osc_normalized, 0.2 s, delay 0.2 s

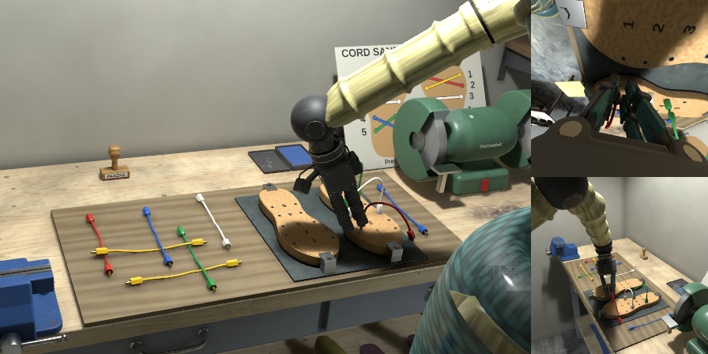R 660 -341 929, -18 -39 -90, 90 -43 0, 13. Camera -191 627 1652, 67 -58 -46, -62 -78 8

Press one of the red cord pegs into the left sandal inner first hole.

[0.006, 0.004, -0.034, 0.000, 0.000, 0.000, 1.00]
